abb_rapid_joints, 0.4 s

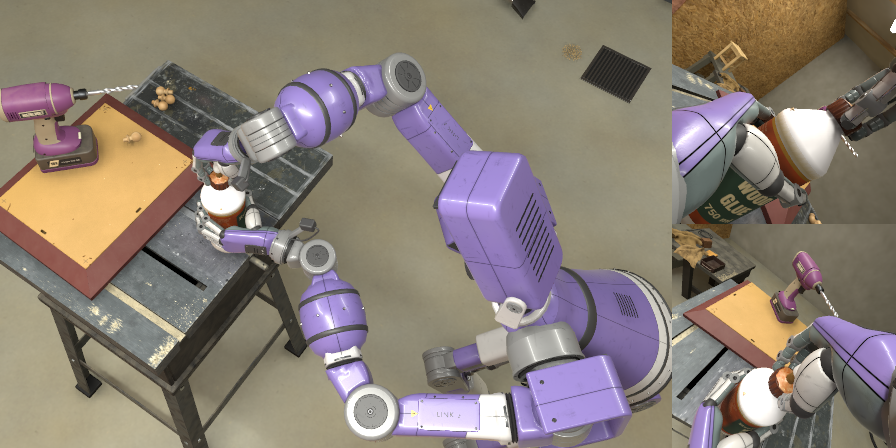R joints -5 138 66 81 86 -95 70, 596 -302 1106, 1 0 -100, 75 -66 1, 25, tips 4 27 123, 26 63 125, 5 70 126, -12 61 122. L joints 114 -8 -80 81 -7 -52 168, 599 -315 1019, 31 -95 0, -95 -31 0, 67, tips 14 -2 125, 21 -85 126, 4 -85 126, -13 -86 122. Torso joints 258. Camera 566 495 2325, -11 -48 -87, -98 19 2
T_ROB_R: MoveAbsJ [-5.1,137.8,66.5,80.5,85.9,-95.0,70.2], vmax, fine, tool0;
T_ROB_R: g_MoveTo 24.6;
T_ROB_R: Set_thumb [4.2,26.9,122.5];
T_ROB_R: Set_index [25.8,63.4,124.9];
T_ROB_R: Set_middle [5.3,69.6,126.0];
T_ROB_R: Set_ring [-12.3,61.5,121.9];
T_ROB_L: MoveAbsJ [114.4,-7.8,-80.1,81.1,-6.5,-52.4,168.1], vmax, fine, tool0;
T_ROB_L: g_MoveTo 67.4;
T_ROB_L: Set_thumb [14.3,-2.5,125.1];
T_ROB_L: Set_index [21.1,-84.9,125.5];
T_ROB_L: Set_middle [3.6,-84.8,125.7];
T_ROB_L: Set_ring [-12.8,-86.3,122.3];
Set_torso [257.6];

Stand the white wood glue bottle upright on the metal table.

T_ROB_R: MoveAbsJ [-4.8,139.5,65.1,79.5,85.9,-97.0,75.3], vmax, fine, tool0;
T_ROB_R: g_MoveTo 8.1;
T_ROB_R: Set_thumb [27.7,68.8,102.5];
T_ROB_R: Set_index [20.4,40.6,115.2];
T_ROB_R: Set_middle [4.5,49.9,118.1];
T_ROB_R: Set_ring [-12.4,62.2,122.0];
T_ROB_L: MoveAbsJ [114.0,-8.7,-79.6,81.1,-7.0,-54.7,167.7], vmax, fine, tool0;
T_ROB_L: g_MoveTo 52.5;
T_ROB_L: Set_thumb [18.6,-42.7,122.1];
T_ROB_L: Set_index [20.2,-56.5,121.2];
T_ROB_L: Set_middle [4.5,-69.7,122.5];
T_ROB_L: Set_ring [-12.5,-78.3,122.0];
